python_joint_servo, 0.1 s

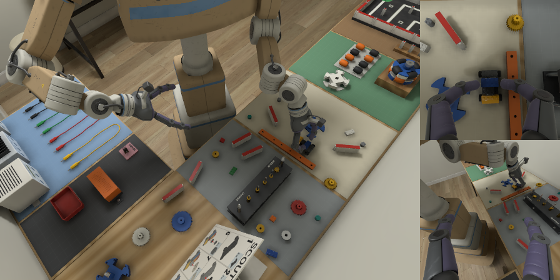R joints 38 45 -42 106 -72 16 136, 304 -117 240, -15 82 -55, 98 8 -16, 126, tips 0 -74 146, 0 74 147. L joints 11 -9 -11 79 53 -59 81, 443 282 30, 39 24 -89, 53 -85 1, 33, tips 0 25 130, 0 -25 130. Torso joints 635. Base. Camera 827 -110 865, -52 7 -85, 26 96 -8
right.servo_j([0.670, 0.783, -0.729, 1.853, -1.265, 0.274, 2.367])
right.gripper.move(0.126)
right.move_thumb(0.000, -0.074, 0.146)
right.move_index(0.000, 0.074, 0.147)
left.servo_j([0.186, -0.157, -0.196, 1.380, 0.922, -1.021, 1.406])
left.gripper.move(0.033)
left.move_thumb(0.000, 0.025, 0.130)
left.move_index(0.000, -0.025, 0.130)
torso.move(0.635)
base.move(0.000, 0.000, 0.000)

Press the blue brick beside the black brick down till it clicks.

left.servo_j([0.190, -0.154, -0.206, 1.386, 0.942, -1.032, 1.395])
left.gripper.move(0.035)
left.move_thumb(0.000, 0.026, 0.130)
